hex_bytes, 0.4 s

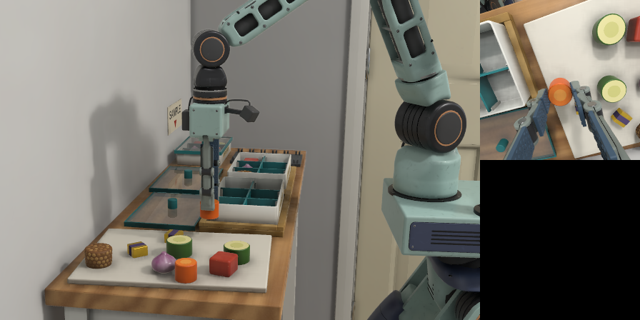R -53 361 1178, 0 100 0, -14 0 -99, 36. Base. Camera 459, 0 24 97, 100 -1 0

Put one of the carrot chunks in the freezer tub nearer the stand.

8C044669F800800800C68800800800
